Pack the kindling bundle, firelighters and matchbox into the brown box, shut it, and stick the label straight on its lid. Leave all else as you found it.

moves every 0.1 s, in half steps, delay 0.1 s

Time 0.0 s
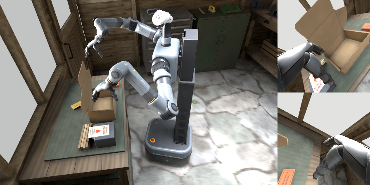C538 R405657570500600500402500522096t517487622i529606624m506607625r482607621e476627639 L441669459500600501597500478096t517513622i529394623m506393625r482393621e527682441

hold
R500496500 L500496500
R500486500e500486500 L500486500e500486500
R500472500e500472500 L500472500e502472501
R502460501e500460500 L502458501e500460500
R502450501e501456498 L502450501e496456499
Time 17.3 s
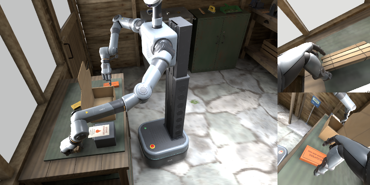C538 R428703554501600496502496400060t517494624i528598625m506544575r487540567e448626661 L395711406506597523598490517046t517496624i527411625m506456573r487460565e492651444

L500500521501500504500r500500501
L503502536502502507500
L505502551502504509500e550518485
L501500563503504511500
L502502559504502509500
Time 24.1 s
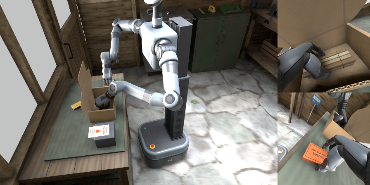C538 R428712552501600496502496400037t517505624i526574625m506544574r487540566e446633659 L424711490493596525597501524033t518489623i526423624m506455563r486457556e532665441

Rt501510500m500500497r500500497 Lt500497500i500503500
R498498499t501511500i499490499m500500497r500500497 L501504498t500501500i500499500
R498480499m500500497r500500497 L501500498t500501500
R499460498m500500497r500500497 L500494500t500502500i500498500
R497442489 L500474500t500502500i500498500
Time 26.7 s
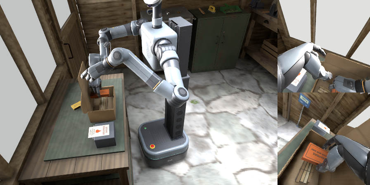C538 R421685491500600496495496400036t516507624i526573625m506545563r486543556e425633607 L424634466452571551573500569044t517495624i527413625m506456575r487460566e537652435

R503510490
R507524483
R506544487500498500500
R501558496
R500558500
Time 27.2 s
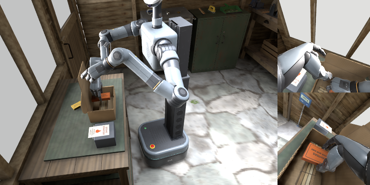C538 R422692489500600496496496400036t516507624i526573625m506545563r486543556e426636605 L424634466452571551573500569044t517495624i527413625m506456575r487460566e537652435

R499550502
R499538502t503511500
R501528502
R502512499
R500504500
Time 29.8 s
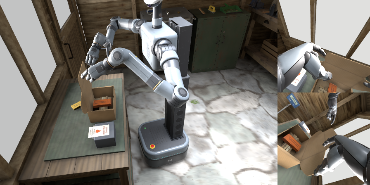C538 R405656530457582461506460409060t517494623i528598625m506544575r487540567e442627656 L424634466452571551573500569044t517495624i527413625m506456575r487460566e537653435

R427508538488488513500
R442518509493486509500
R461524489498486506500
R471526484501486504500e470416452
R470524488501488502500
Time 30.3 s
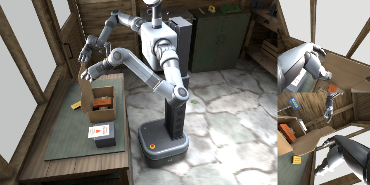C538 R390659534455574449520453414060t517494623i528598625m506544575r487540567e445615658 L424634466452571551573500569044t517495624i527413625m506456575r487460566e537653435

R470524490503488503500
R466544474509482505500
R458570449515474506500 L498500501
R457584430519470507500
R464590420521472506500 L499502496
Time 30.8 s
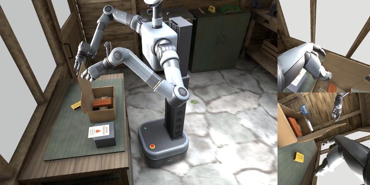C538 R381672526462576448538461416060t517494623i528598625m506544575r487540567e434601638 L424634467452571551573500569044t517495624i527413625m506456575r487460566e537652435

R473588418523476506500
R480584422525480509500
R484576429523486508500e489550389
R488568437519490505500e495562405
R493556450515494504500e502558434
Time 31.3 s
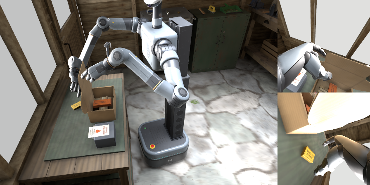C538 R375695505467584458556482419060t517494623i528598625m506544575r487540567e426610602 L424634466452571551573500569044t517495624i527413625m506456575r487460566e537652435

R494544463512498503500e505552454 L499500502
R495524480508500502500e503532476
R500508494 L499498502
R501498498
hold
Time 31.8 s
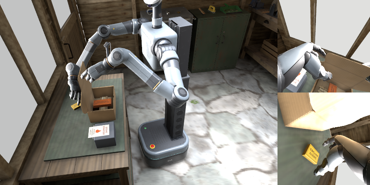C538 R374703498466587464558489420060t517494623i528598625m506544575r487540567e426621591 L424634466452571551573500569044t517495624i527413625m506456575r487460566e537652435

R500500500t500502500i500498500 L502500501
R505512497t500505500i500494500
R512528495t500505500
R514536495t500505500i500494500
R509538496t499505500i499494500
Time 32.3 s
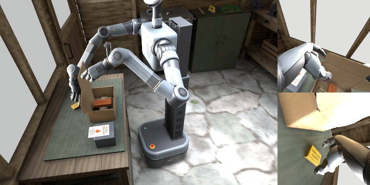C538 R376707498466587464558489420052t517499624i528592625m506544575r487540567e427623590 L424634466452571551573500569044t517495624i527413625m506456575r487460566e537653435

R505532497t499505500i499494500
R502522501t500505500i500494500
R499510502t500505500i499494500
R502504501t501504500i500495500
Rt501504500i500495500
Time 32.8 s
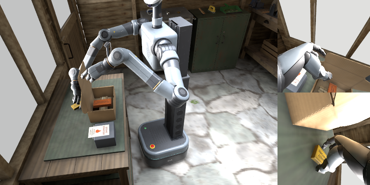C538 R376712497466587464558489419041t516505623i527583625m506544575r487540567e427628589 L424634466452571551573500569044t517495624i527413625m506456575r487460566e537652435

Rt501504500i499495500
Ri499495500
Rt501504500i499495500
R500502500t501504500i499495500
Rt501505500i499495500
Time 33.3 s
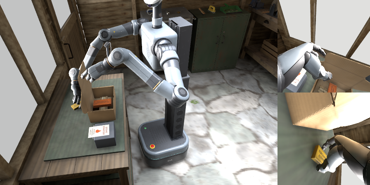C538 R377713497465587464558490419035t515508623i526575625m506544575r487540567e427628589 L424634466452571551573500569044t517495624i527413625m506456575r487460566e537653435

Rt501505500i499495500
Rt502505500i500495500
Rt502503501i500499500
Rt502507500i500495499m500500499r500500499
Rt502511500i499491498m500500497r500500497
Rt502512499
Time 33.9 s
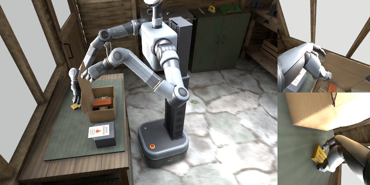C538 R377713497466587464558490420030t515511624i526571625m506544574r487540566e427628589 L424634466452571551573500569044t517495624i527413625m506456575r487460566e537653435

Rt502513499i499489497m500500497r500500497
R500486500t502513499m500500497r500500497
R500466500m500500497r500500497
R495446509500502500500m500500497r500500497
R496436522
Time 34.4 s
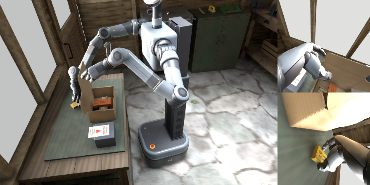C538 R377708497466587464558489419028t515512623i526570625m506544569r487540561e427625590 L424634466452571551573500569044t517495624i527413625m506456575r487460566e537653435

R495426542498502499500m500500497r500501497
R496418561498502499500e500420560 L499498502
R498408574m500500497r500501498
R504404576501502498500
R511404574e522426577
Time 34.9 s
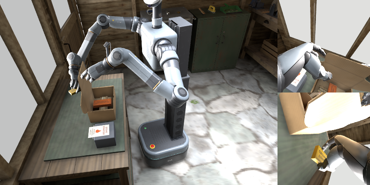C538 R375686512465586464557489418028t515512623i526570625m506544565r487541558e426606604 L424634466452571551573500569044t517495624i527413625m506456575r487460566e537652435

R519402567m500501499r500501499e530434579 L502500499
R529402562500502500500e536442580
R537402560e542450582
R553404550e545456577
R567410537501500498500e550458568
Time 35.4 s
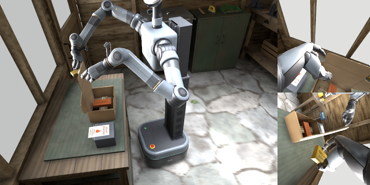C538 R383660529464586464555489417029t515512623i526570625m506545564r486542556e434589626 L424634466452571551573500569044t517495624i527413625m506456575r487460566e537653435

R579426516501502498500
R589444493e541470538
R592474467501502498500e522482517
R588506445
R578534428501502498500
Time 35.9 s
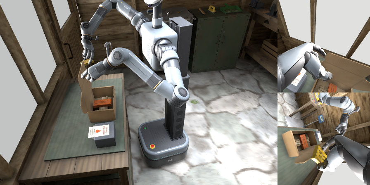C538 R405646528463586465553489416029t515512623i526570625m506545563r486542556e445580639 L424634466452571551573500569044t517495624i527413625m506456575r487460566e537653435

R566554419
R550570418500502500500
R539580419
R528586421500504500500
R519588422
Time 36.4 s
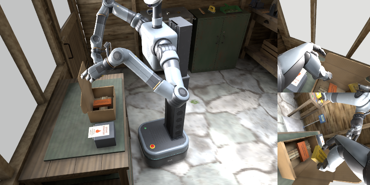C538 R421663507463587467552489415029t515512623i526570625m506545563r486542556e437584624 L424634466452571551573500569044t517495624i527413625m506456575r487460566e537652435

R511582430 L499500502
R506574440498502501500
R503560453
R501548465499502502500
R499528481
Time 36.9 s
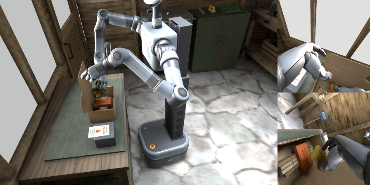C538 R423682491462587467550489414029t515512623i526570625m506545564r486542556e428599606 L424634466452571551573500569044t517495624i527413625m506456575r487460566e537652435

R500512492
hold
L500500500
hold
hold
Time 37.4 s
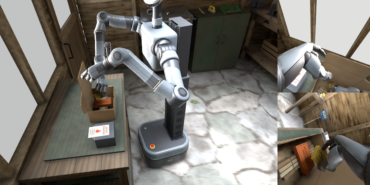C538 R423685489462586467550489414029t515512623i526570625m506545563r486542556e427603602 L424634466452571551573500569044t517495624i527413625m506456575r487460566e537652435

R500522500
R500544500
R499554502
R499550502
R502540501
